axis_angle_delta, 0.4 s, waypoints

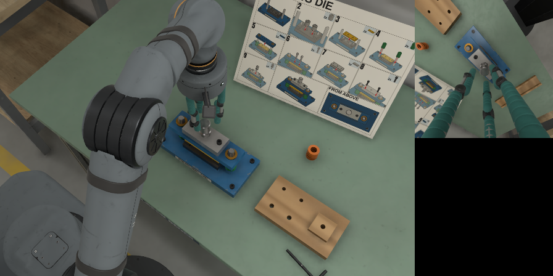R 471 -41 189, 0 0 -100, -100 0 0, 41. Camera 111 -365 970, 36 32 -88, 61 -79 -4

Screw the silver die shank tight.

position: 0.0 0.3 -3.5; rotation: 0.06 0.27 -0.96 0.5
